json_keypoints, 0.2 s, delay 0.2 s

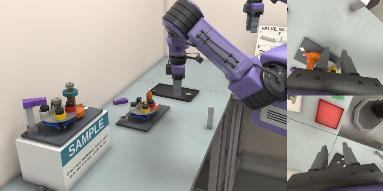R 449 -350 325, 0 0 -100, -82 57 0, 40. L 471 143 145, 0 0 -100, -73 68 0, 32. Base. Camera -313 1036 653, 68 -61 -41, -68 -74 -1
{"right": {"points": [448.8, -349.9, 445.3, 473.7, -366.8, 325.3, 424.6, -332.4, 325.3]}, "left": {"points": [470.4, 142.9, 264.8, 451.8, 160.6, 144.7, 490.0, 124.9, 144.9]}, "base": [0.0, 0.0, 0.000]}

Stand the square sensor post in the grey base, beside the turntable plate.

{"right": {"points": [448.8, -350.0, 445.2, 473.7, -366.8, 325.3, 424.6, -332.5, 325.2]}, "left": {"points": [362.7, 85.5, 267.7, 349.8, 107.7, 147.6, 377.0, 63.1, 147.8]}}
